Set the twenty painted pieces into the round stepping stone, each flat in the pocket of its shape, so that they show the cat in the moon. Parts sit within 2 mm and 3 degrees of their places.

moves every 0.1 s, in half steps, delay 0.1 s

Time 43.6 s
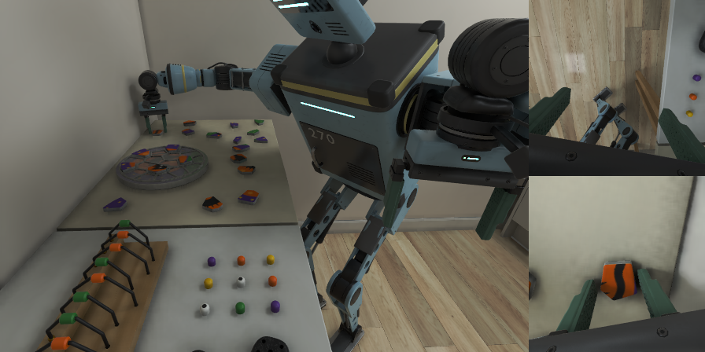C528 R385607543500600500405500469042e461551555 L558560325500600500402500520110e626541319

hold
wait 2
R500484500500500500490
R500466498500502500500
R505452484500510500500
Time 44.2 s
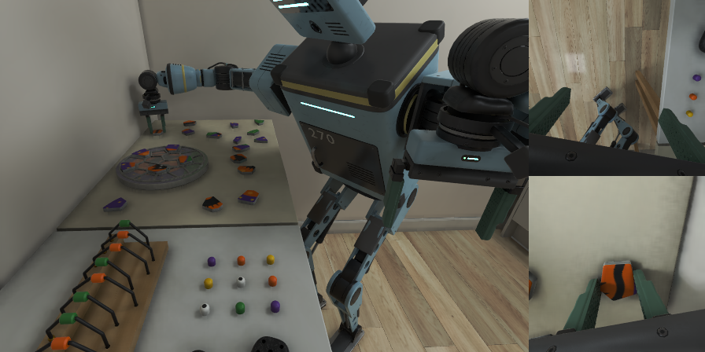C528 R385604543500600500405500470041e461551555 L558560325500600500402500520110e626541319

R511446463502520500500
R522454432502540500500
R534466403500558500500
R537480391498566500500
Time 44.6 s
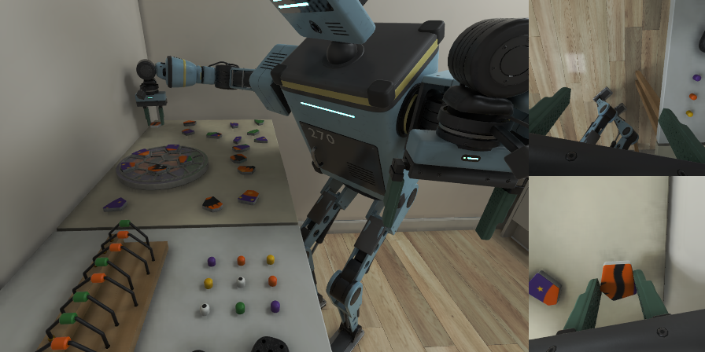C528 R389594532500600501400500492041e461551555 L558560325500600500402500520110e626541319

R539492388498568498500
R539500388498568498500
R539502388500568500500
R539506388500568500500
